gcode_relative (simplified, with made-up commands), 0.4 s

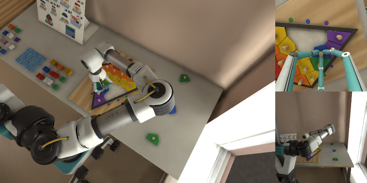R 415 -47 30, -1 1 -100, -61 80 1, 9, tips 0 -12 199, 9 5 199, -9 5 199. Base. Camera 207 -473 941, 31 25 -92, 60 -80 -1

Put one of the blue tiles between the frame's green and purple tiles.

G91 G1 X-1.3 Y1.1 Z-1.1 A0.0 B0.0 C0.0 S0.0
M100 (thumb) 0.0 -5.7 1.8
M100 (index) 7.5 3.8 2.4
M100 (middle) -7.5 4.4 2.6
